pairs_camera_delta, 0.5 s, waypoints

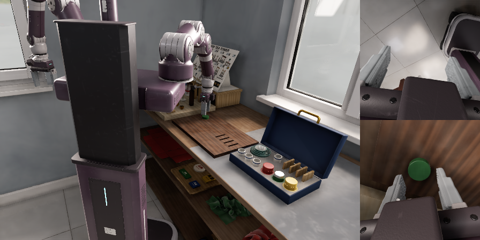R 153 -54 1496, -2 91 42, -43 37 -82, 54. L -674 -177 1251, -3 91 42, 97 12 -19, 94. Base. Camera 645, 3 -91 -42

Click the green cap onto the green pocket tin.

R: position x=+2 y=+27 z=+13 rotation rx=+0.1 ry=+0.0 rz=+0.0 | L: position x=+0 y=+0 z=+0 rotation rx=+0.1 ry=+0.0 rz=+0.0 | base forward=+0 left=+0 turn_left=+0.0
